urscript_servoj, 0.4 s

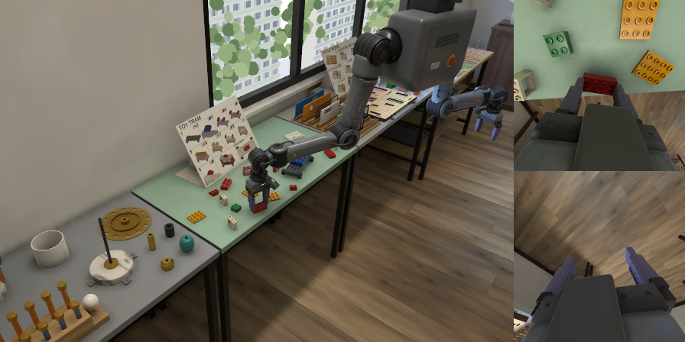R joints -2 -3 96 98 31 -95 -22, -56 -603 77, 0 0 -100, -97 26 0, 94. L joints 2 5 74 82 1 -88 -76, 156 653 40, 0 -1 -100, -1 -100 1, 57. Torso joints 564. Base. Camera -960 1433 1080, 69 -48 -54, -57 -82 0
servoj([-0.0413, -0.0557, 1.6790, 1.7025, 0.5473, -1.6649, -0.3902]) # right
rq_move(0) # right
servoj([0.0292, 0.0948, 1.2892, 1.4363, 0.0250, -1.5414, -1.3236]) # left
rq_move(101) # left
set_torso([0.564])
set_base([0.000, 0.000, 0.0000])

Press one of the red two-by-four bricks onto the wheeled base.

servoj([-0.0214, -0.0594, 1.1757, 1.7348, -0.0328, -1.6739, -1.3491]) # left
rq_move(128) # left
